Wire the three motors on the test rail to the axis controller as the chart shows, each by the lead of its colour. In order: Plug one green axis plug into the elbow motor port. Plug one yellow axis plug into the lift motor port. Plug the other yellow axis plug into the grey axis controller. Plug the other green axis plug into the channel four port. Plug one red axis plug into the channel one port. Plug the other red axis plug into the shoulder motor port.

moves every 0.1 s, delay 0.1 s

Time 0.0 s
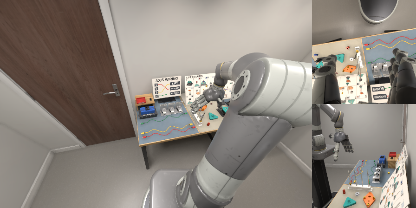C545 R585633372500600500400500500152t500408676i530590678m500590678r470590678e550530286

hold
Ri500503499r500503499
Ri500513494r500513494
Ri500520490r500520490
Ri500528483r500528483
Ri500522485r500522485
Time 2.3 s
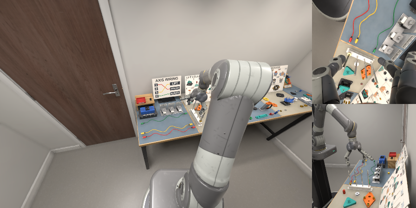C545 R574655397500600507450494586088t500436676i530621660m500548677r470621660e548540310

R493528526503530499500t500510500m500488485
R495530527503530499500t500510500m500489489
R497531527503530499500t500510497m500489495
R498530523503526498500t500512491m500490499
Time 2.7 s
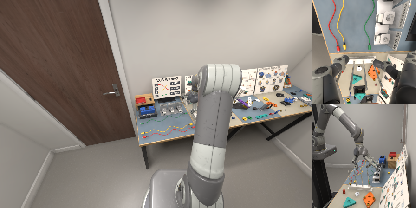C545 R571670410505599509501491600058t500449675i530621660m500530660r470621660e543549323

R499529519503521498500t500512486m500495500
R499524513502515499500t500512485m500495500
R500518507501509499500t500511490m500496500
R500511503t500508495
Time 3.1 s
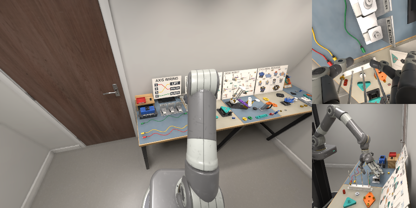C545 R570680416510599509524489596037t500463661i530621660m500524660r470621660e539557331

R500507501501501500500t500506499
R500503500501500500500t500505500
R500501500t500507501
R500500500t500504499i500503497m500497498r500503497
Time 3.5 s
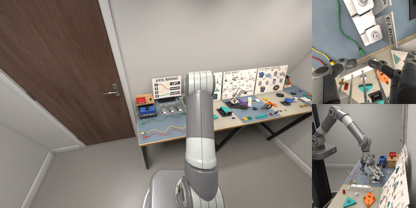C545 R570683416510599510526488596027t500471658i530621660m500521660r470621660e539558332

Rt500506497i500500499m500490495r500500499
Rt500501499i500504497m500498499r500504497
Rt500504499i500502498m500495498r500502498
Rt500501502i500508493m500506503r500508493
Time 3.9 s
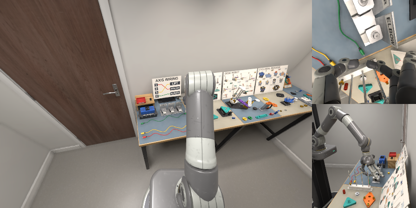C545 R570683416510599510526488596017t500476657i530620661m500516658r470620661e539558332

R500504500i500505496r500505496
R500511500499500500500t500500501
R500519500498500501500
R500527499498500501500
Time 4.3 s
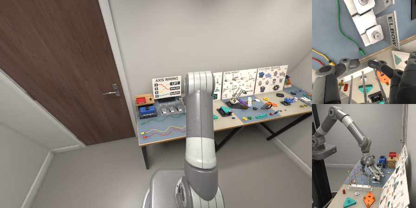C545 R570686417510599509526489596021t500477658i530624657m500521660r470624657e539561334

R501528499
R501523500499499500500
R500516500
R500511499
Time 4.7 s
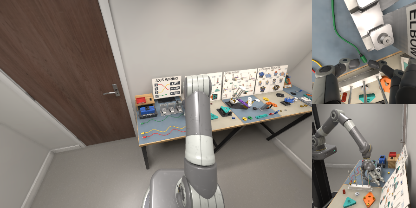C545 R571697416509599506525492596021t500477658i530625657m500521660r470625657e540567339

R500508499
R500505500
hold
hold
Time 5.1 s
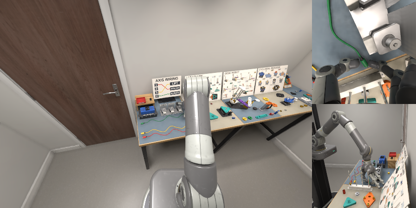C545 R571700416509599506525492596021t500477658i530625657m500521660r470625657e541568340

Rt500502500m500499500
Rt500506500m500495500
hold
Rm500495500
Rt500503500m500495500
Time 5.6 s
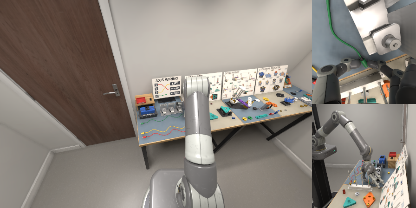C545 R571700416509599506525491596013t500481658i530625657m500517660r470625657e541568340

Rt500503500m500495500
Rt500501498i500499501m500495497r500499501
Rt500507495i500496504m500487492r500496504
Rt500512492i500493506m500480486r500493506
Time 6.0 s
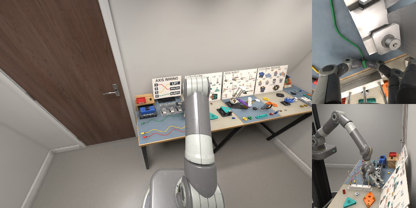C545 R571700416509599506525491596008t500483658i530624657m500513660r470624657e541568340

R500498500t500512492i500491507m500480487r500491507
R500495500501500500500t500514492i500491507m500478487r500491507
R500487497502500500500t500515492i500494505r500494505
R499477494504499499500t500515491i500497502r500497502
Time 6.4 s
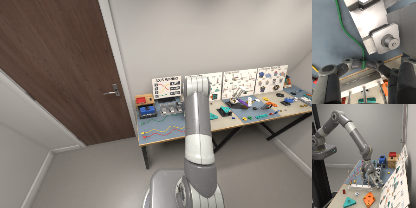C545 R571699416509599507525491596006t500483658i530610669m500513659r470610669e540566338

R497471483505494499500m500478486
R495471469505489499500i500498501r500498501
R496477465504483499500i500497502r500497502
R496485469502477500500i500496502r500496502
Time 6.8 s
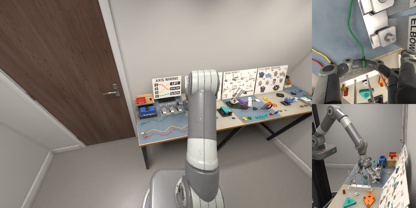C545 R569685405509598518508482598006t500484658i530607670m500513660r470607670e542550324

R497493478500472500500
R500499488500469500500
R501501493500468501500i500496502r500496502
R501502494500468501500i500495503r500495503
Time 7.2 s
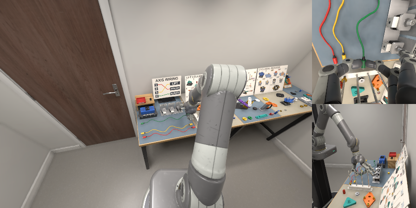C545 R568684398501598521469481593006t500484658i530604672m500513660r470604672e553545316

R501502494500468501500
R500502495500468501500
R499502497501469502500
R498503500502469504500
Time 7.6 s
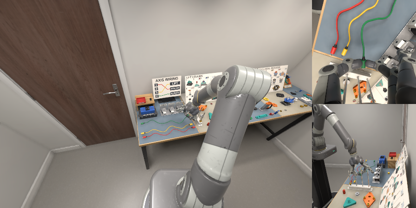C545 R568685396490598519428480566006t500484658i530599675m500513660r470599675e566547314

R497505505502469506500e533516502
R495506511502469508500
R493506514502469509500
R493506514502469510500
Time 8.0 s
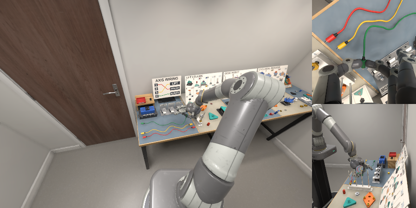C545 R565687399471595511407469519006t500484658i530599675m500513660r470599675e580556316

R493508514500471510500
R493510514499475509500
R494514513499481506500
R495517511500489503500
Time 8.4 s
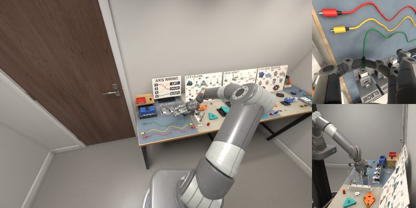C545 R561691405457590496411457483006t500484658i530599675m500513660r470599675e589573325

R497516510500496501500
R498512511
R498507509
R498503506
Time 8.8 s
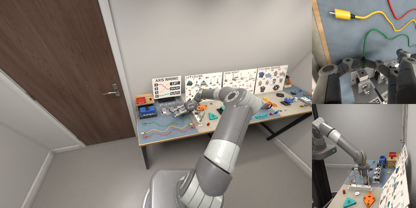C545 R560696409456590494413456480006t500484658i530599675m500513660r470599675e588580331

R499500503
hold
hold
hold
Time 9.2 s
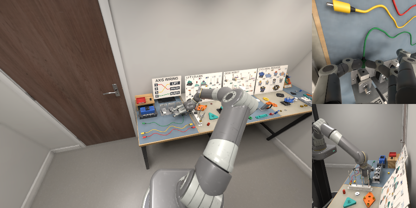C545 R560697410456590495412456480006t500484658i530599675m500513660r470599675e588580331

R500500502
R499500503500499500500
R499500504
R498500505499499500500
R499500505499499500500
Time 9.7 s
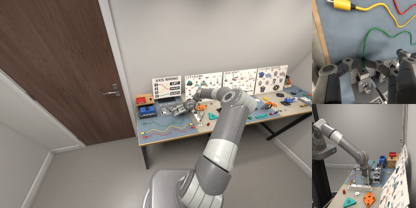C545 R560697412457590494413456479006t500484658i530599675m500513660r470599675e587582333

R499500505
R499500506
R499500507
R499499508
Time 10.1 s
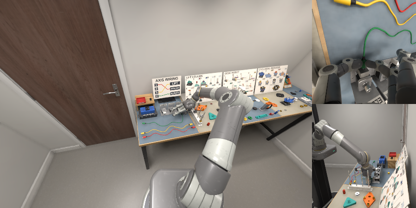C545 R559697414456590493413456479006t500484658i530599675m500513660r470599675e586584334

R499499509
R499499510
R498499510
R499499510
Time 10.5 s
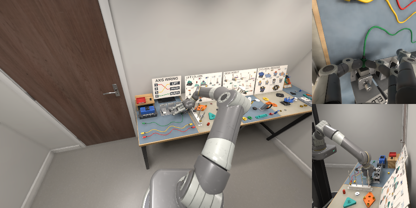C545 R559697415456590493413456479006t500484658i530599675m500513660r470599675e585585336

R499499508
hold
hold
R500500502t500508495m500487493
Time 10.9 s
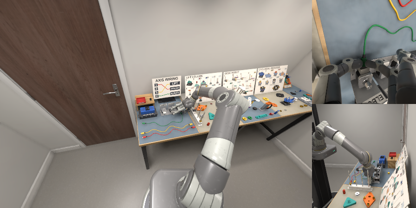C545 R558697416456590493413456479006t500484658i530599675m500513660r470599675e585585336

R500500500t500501500m500498500
Rt500499500m500501500
Rt500497500m500503500
Rt500496500m500504500
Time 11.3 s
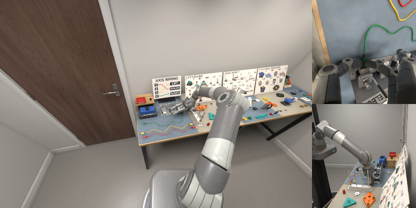C545 R558696416457590493413456479008t500483658i530599675m500514660r470599675e585585335

R500500500t500496500m500504500
R501498500i500506497r500506497
R501495499i500514491r500514491
R502490497500501498500i500518488r500518488
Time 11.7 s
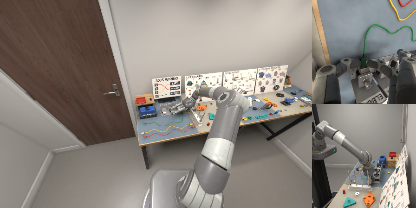C545 R559695416457590493413456479015t500479658i530608670m500518660r470608670e585584335

R503486495501504496500i500515489r500515489
R504485491501509494500t500501500i500512491r500512491
R506486486501514493500i500508493r500508493
R507489483501521493500
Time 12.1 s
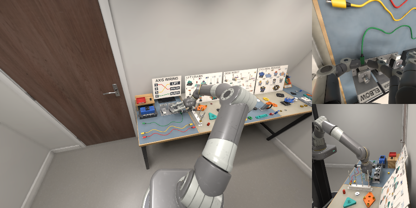C545 R561690412464593500407464490015t500480658i530622660m500518660r470622660e583572329

R507493481500526494500
R508496480500528495500
R509497480500530496500i500501499r500501499
R509497479499530496500
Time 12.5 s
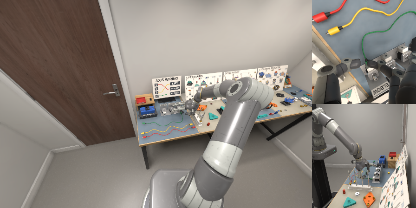C545 R565688404475596514409471531015t500480658i530624657m500518660r470624657e578557319

R508496479498530496500
R507497480498530496500
R508497480497530496500
R509497480497529496500
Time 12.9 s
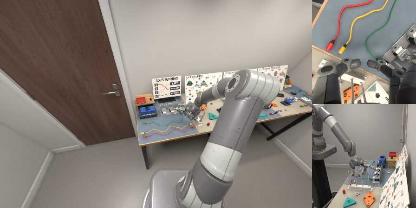C545 R570686394490597520437478574015t500480658i530625657m500518660r470625657e566547314

R509497481497529496500
R508498482496528497500
R507499484496524498500
R506501488497518498500
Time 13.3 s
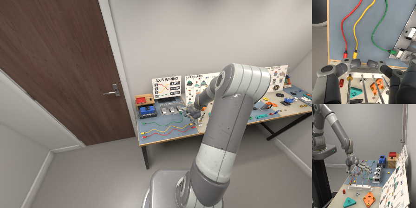C545 R574685386501599517471484594015t500480658i530625657m500518660r470625657e555543312

R505502492498512498500
R504502496499506499500
R502502499499502500500
hold
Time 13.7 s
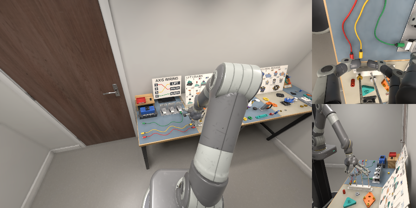C545 R575686385504599515479486597015t500480658i530625657m500518660r470625657e553543313

hold
hold
hold
R500508501496506499500
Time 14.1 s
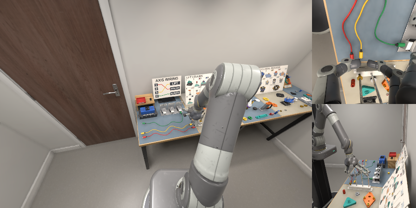C545 R575687385504599514480487597015t500480658i530625657m500518660r470625657e552543313

R500517502492511498500
R499524503490513499500
R499525503490513499500
R500519502494508499500
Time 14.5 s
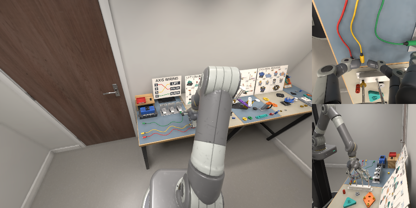C545 R574697385507600499499501600015t500480658i530625657m500518660r470625657e547552325

R498512504
R498506508
R498502512
R497501512
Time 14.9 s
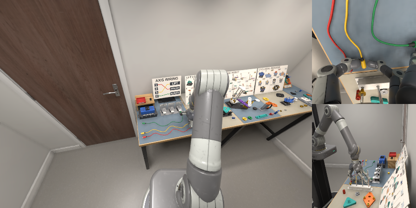C545 R574699389507600498500502600015t500480658i530625657m500518660r470625657e547556329

R497501509502499500500
R499501503504500500500
R501501498506500500500
R501501497
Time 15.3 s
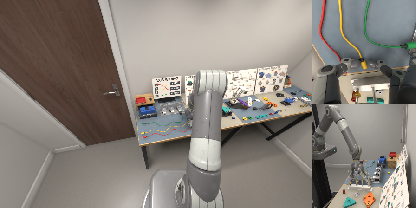C545 R573700390507600504499496600015t500480658i530625657m500518660r470625657e547555329

R501500498502500500500
hold
R500500500
hold
hold
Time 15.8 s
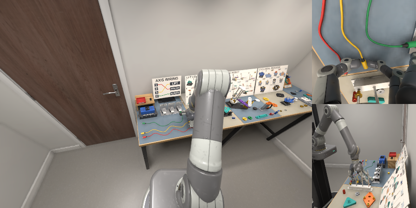C545 R574700390507600505499495600015t500480658i530625657m500518660r470625657e547554328

R501500500
R502500501t500504500m500496500
Rt500505500m500495500
Rm500495500
Rt500501499i500499501m500496498
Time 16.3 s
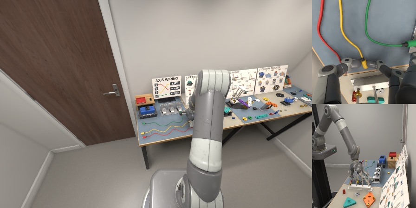C545 R574700391507600505499495600009t500483658i530625657m500515661r470625657e548555328

Rt500506496i500494505m500488492r500494505
Rt500511492i500493506m500480486r500493506
Rt500513491i500492506m500479486r500492506
R500497500t500514491i500492506m500478486r500492506
